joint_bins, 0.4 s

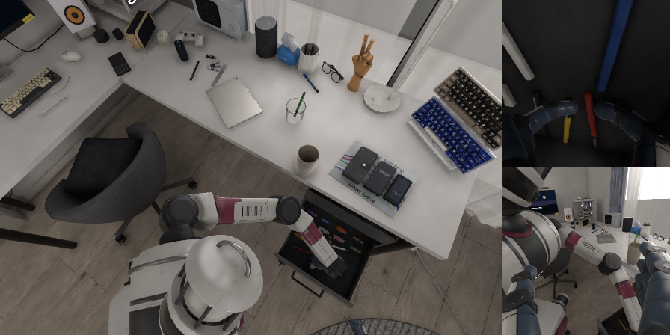R joints 166 68 59 121 11 -58 -1, 496 -110 647, -28 96 -7, 96 29 1, 126, tips 0 -75 145, 23 74 147, 0 74 147, -23 74 147. L joints 99 4 67 54 74 71 -72, 642 97 8, -7 28 -96, -70 -70 -15, 19, tips 0 19 129, 23 -102 129, 0 -17 131, -23 -102 129. Torso joints 17. Camera 410 40 1250, 2 41 -91, 98 -20 -7

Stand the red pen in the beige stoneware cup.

128 128 128 128 128 128 128 255 128 128 128 128 128 128 128 128 128 128 128 128 128 127 128 127 128 128 128 38 128 128 128 128 128 128 128 128 128 128 128 128 128
